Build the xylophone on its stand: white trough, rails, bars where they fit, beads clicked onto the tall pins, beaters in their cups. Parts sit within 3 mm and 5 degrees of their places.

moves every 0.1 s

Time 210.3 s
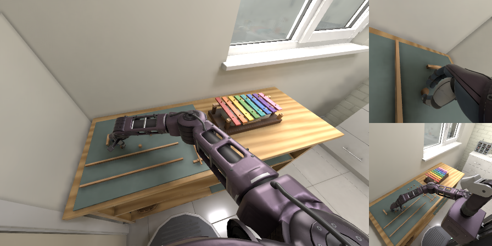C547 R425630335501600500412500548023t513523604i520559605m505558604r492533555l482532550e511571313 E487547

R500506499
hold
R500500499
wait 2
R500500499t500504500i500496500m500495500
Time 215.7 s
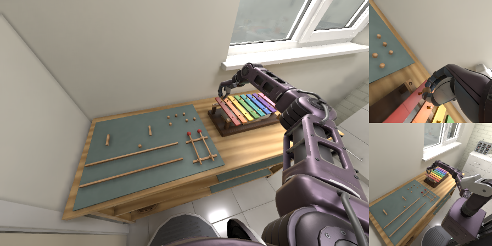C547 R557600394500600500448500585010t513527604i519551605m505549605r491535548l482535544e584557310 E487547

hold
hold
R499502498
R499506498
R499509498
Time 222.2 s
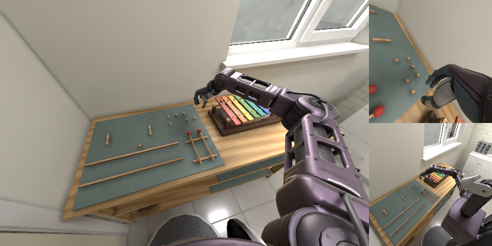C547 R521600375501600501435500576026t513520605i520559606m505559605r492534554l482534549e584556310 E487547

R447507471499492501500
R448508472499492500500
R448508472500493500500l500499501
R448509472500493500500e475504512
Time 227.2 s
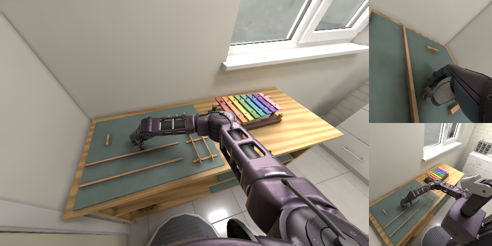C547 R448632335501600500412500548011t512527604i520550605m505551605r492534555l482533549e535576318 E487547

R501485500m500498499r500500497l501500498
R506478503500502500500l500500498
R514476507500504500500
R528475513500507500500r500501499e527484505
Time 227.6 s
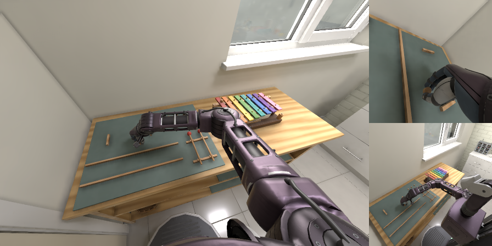C547 R451625337501600501413500550011t513527604i520550605m505551605r492534552l482533547e538573320 E487547

R540476519500510500500r500501499e536483504
R547478523500512500500e541484502
R549481524500513500500e541487499
R549483524500513500500e541488496
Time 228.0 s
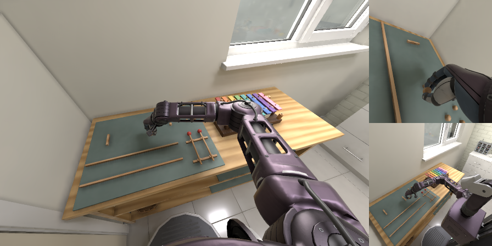C547 R467616345500600501422500562011t513527604i520550605m505551605r492535551l482533546e553567320 E487547

R550484525500513499500
R550485525500513499500
R550486525500512499500
R550486525500513500500
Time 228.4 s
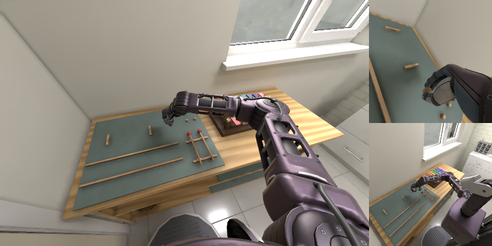C547 R487610356501600501434500575011t513527604i520550605m505551605r492535551l482533546e567563318 E487547

R550487525500513500500
R550488525500513500500e529488488
R551488525500513499500e526489488
R551488525500513499500e522491489
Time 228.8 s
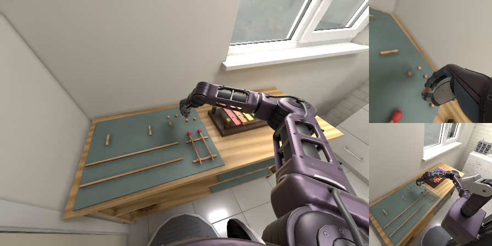C547 R507606366500600500448500585011t513527604i520550605m505551605r492535551l482533546e579559313 E487547

R551489525500513499500e521494488
R552489526500513500500
R551490526500513500500
R551491525500513500500
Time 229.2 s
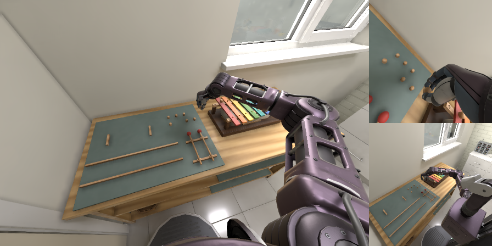C547 R528602376500600500464500593011t513527604i520550605m505551605r492535551l482533546e586557309 E487547

R551491525501513499500
R551492525501514499500
R551493525501514499500
R548495524500513500500e501496499
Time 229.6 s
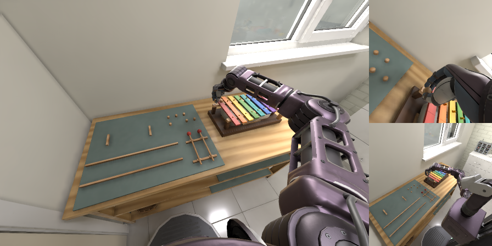C547 R548599387501600500481500598011t513527604i520550605m505551605r492535551l482533546e588557307 E487547

R545496522500511500500e498496502
R537498518501509499500t500505499i500498500e497496503
R529501514501508499500e496499503
R519503510e496503502
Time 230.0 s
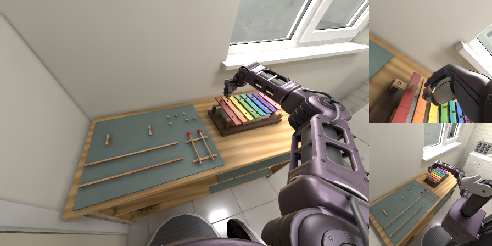C547 R564598395500600500495500600010t512527604i520550606m505551605r492535551l482533546e587555308 E487547

R510505505500503500500t500503499m500499500e497503501
R503504501t500502499
Rm500499500r500500501l500500501
Rt500502500
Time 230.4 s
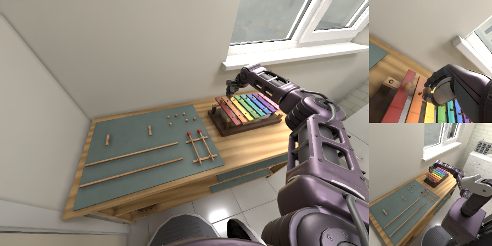C547 R567600396500600500497500600011t512527604i520550606m505551605r492535551l482533546e586556308 E487547

Rt500502500r500500502
Rl500500501
hold
Rt501502500i500499500l500500501
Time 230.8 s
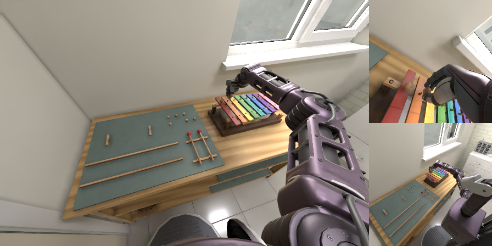C547 R566600396500600500497500600011t512526605i520549606m505551605r492535553l482533548e586556308 E487547

Rm500500499r500499501
hold
hold
R499503499l501500501
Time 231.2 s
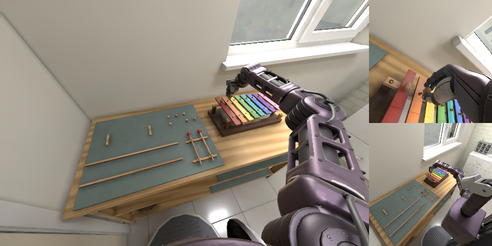C547 R566600396500600500497500600012t512526605i520550606m505551604r492534554l482533548e587556308 E487547

R499506499501500500500m500500501
R498509498t501501499
R499509498
R499507499
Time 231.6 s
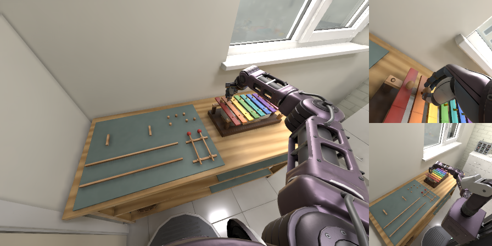C547 R566603396500600500497500600012t513526605i520550606m505552606r492534554l482533549e587557308 E487547

R499505499
R499503499t500501500
hold
hold
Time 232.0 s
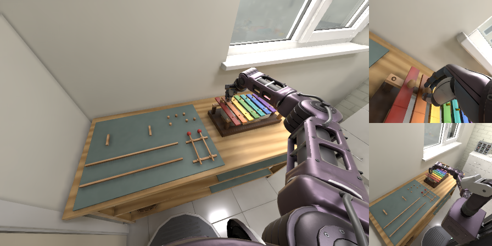C547 R566605396500600501497499600012t513526605i520549606m505552606r492534554l482533549e587558308 E487547

hold
R499500499t500507498i499497499m500498499
R499501499t501513496i499494498m500495498r500501499l500500499
Rt502518493i498491496m499492496r500500497l500500498
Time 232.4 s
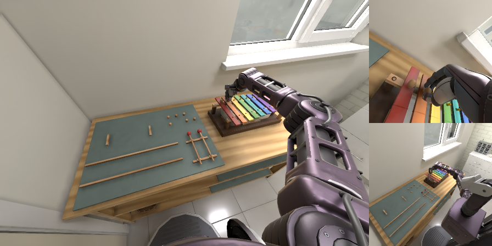C547 R566605396500600500497500600010t513527604i520549606m505551605r492534554l482533549e587558308 E487547

Rt502519493i498491496m499492496
R500501499t501515495i498493497m500493497r500500498l500500498
R500502499t501516494i498492497m500493497r500500498l500500498
R500504499t502518494m500492497r500500498
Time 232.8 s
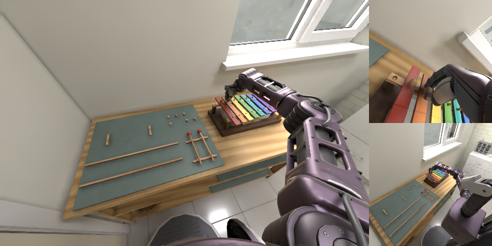C547 R566606396500600501497499600008t513529604i520548605m505550604r492534551l482534546e587558308 E487547

R500505499t502519493i499491497r500500498l500501498
R500506499t502520492i498490496m500491496r500501498
R499507499t502521491i498489496l500501498
Rt502520492
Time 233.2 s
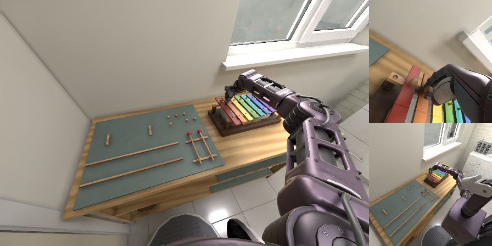C547 R566607396500600501497499600006t513530604i520548605m505550604r492534549l482535544e587559308 E487547

Rt502518493i498490496m499492497r499501499
R500505500t502517493i498491496m499493497
Rt501513495i499494497m500495498r500501499l500501499
Rt501509497i499496499m500497499r500501499
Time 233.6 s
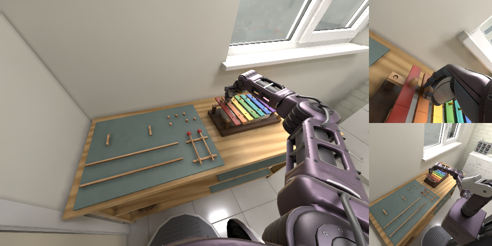C547 R566607397500600501497499600007t513529604i520548605m505549604r492536547l482536543e587559309 E487547

R500503500t501511497i499495499
R500500499
R500498499t501510497
R500496500
R499496500t500508497i498496498m500498499
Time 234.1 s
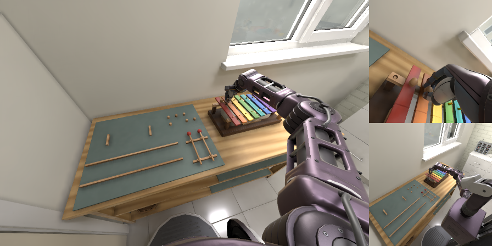C547 R566606396500600500497500600007t513529604i521548606m505550605r492536547l482536543e587559308 E487547

Rt500506498
R499497499t500508497
Rt501510497i499495498m500496499
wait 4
R499500499t500505498i499497499m500498499
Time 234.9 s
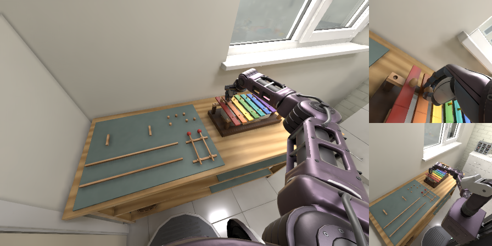C547 R566606396500600500497500600008t512529604i520548605m505550605r492536547l482536543e586559308 E487547

R499502499t500500499i499500500m500499500
Rt500498500i500502500m500502500
R499499498t500496500i500504500m500505500
R499493498t500493500i501510500m500509500r500500501l500499501
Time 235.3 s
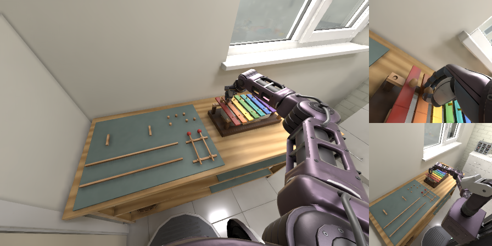C547 R566606396500600501497499600012t512526604i520550605m505552605r492536547l482536543e586559308 E487547

R497486498t500493500i500509500r500497503l500498504
R488482498500498500500t500496500i500506500r500498505l500499503
R476484497500496500500r500499503l501499504
R460490495500493500500m501500500r500500502l500500503
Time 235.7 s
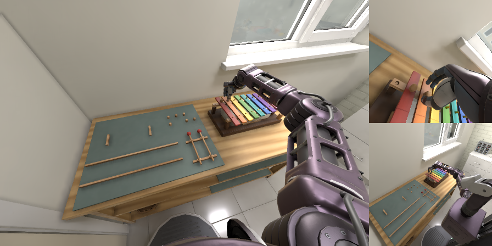C547 R562601396500600501495499600026t512520604i520559605m505559605r492534551l482534546e586557309 E487547

R449495494500492500500r500500502l500500501
R443501493500490500500l500500501e483500512
R441505493500490500500r500500502l500500501e481500511
R441508493500490500500r500500502
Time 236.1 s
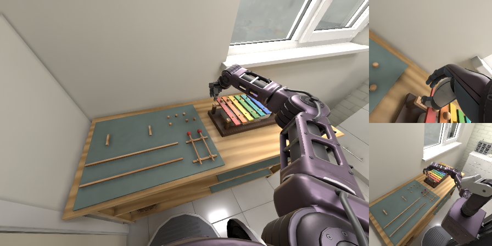C547 R541601394500600501483499598026t512520604i520559605m506559605r492534553l482534548e580557312 E487547

R442509493500490500500
R442511493500490500500r500500502l501499502
R443511494500490500500
R443513494500490500500l501499501
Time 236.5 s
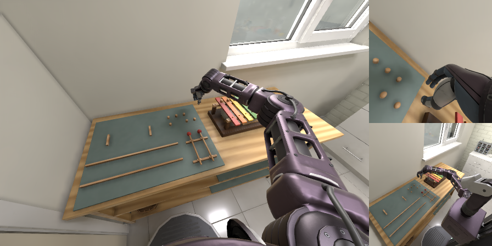C547 R519606391500600500470500595026t512520604i520559605m506559605r492534555l482533550e569560317 E487547

R443514493500490500500e466507510
R443515493500491500500e463506509
R444516493500491500500e461508507
R447517494500491500500e461509504
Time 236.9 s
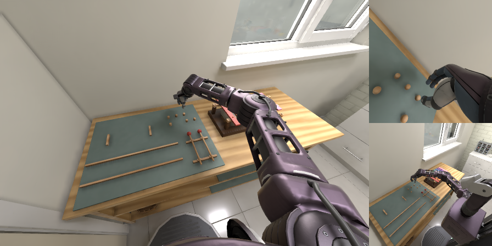C547 R497611389501600500458500591026t512520604i520559605m506559605r492534556l482533550e555562321 E487547

R453518494501492500500
R462517495501494500500
R471516496501495500500
R481513497500497501500
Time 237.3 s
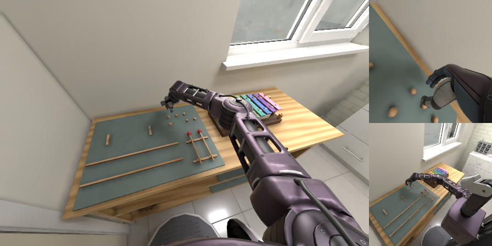C547 R482618388501600500449500586026t512520604i520559605m506559605r492534556l482533550e542566321 E487547

R490510498
hold
R499501499501499500500
hold
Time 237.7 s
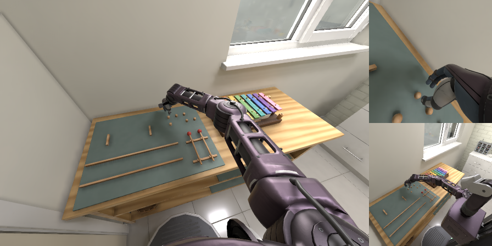C547 R479621387500600500448500585026t512520604i520559605m506559605r492534556l482533550e539568321 E487547

hold
hold
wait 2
R499506499
R499514499
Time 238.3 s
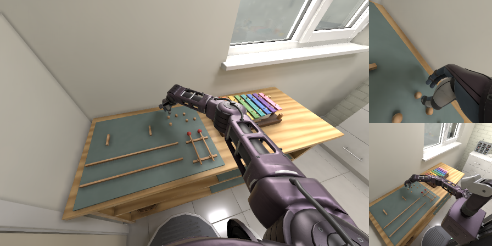C547 R479622387500600501448499585026t512520604i520559605m506559605r492534556l482533550e539568321 E487547

R499521498499501499500
R500521499
R500518499
R499512499
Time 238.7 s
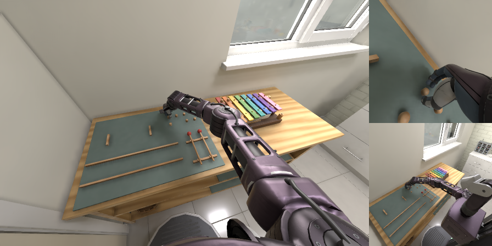C547 R479630387501600500448501586026t512520604i520559605m506559605r492534556l482533550e536572320 E487547

hold
hold
R500500499
hold
hold
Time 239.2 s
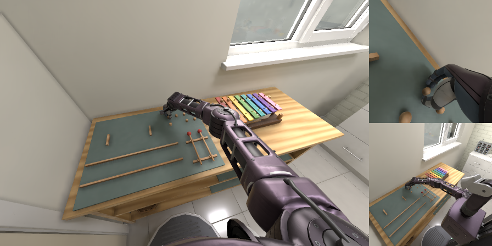C547 R479631387501600500448501586026t512520604i520559605m506559605r492534556l482533550e536573319 E487547

Rt501504500i500496500m500495500
R499500499
Ri500495500m500495500
Rt500503500i500495500m500496500
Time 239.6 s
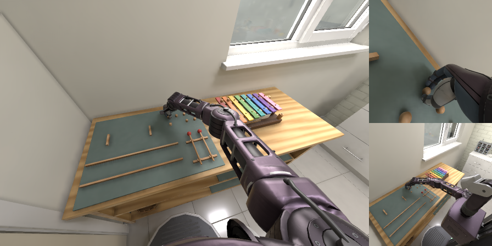C547 R479632387501600500448501586018t513524604i520555605m506554605r492534556l482533550e536573319 E487547

Rm500497500
Rt500503501
hold
R500498499t500503499i500498499m500497499r500500499
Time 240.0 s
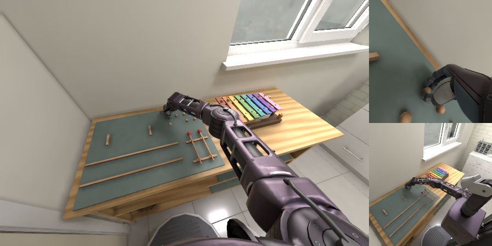C547 R479632387501600500448501586013t513526605i520551605m506551605r492534556l482533550e536573319 E487547

R500493499t500507498i499495499m499495499r500500497l500500498
R501485499
R505476499
R512470499t501507498r500500498l501500498
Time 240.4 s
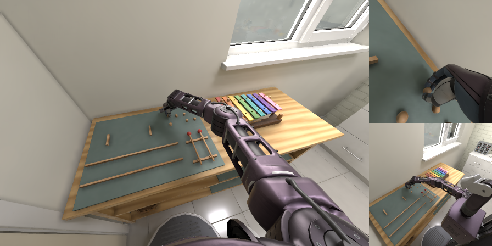C547 R480627387501600500448501586010t513527604i520549605m505549605r492533553l482533548e538571320 E487547

R525466500t501505498r500500498e533480503
R538466500t500504499i500498499r500500498l500500498e541480502
R546468501t500503499m501498499r500501498e544481499
R549470500t500505499i500497499m501497499l500501499
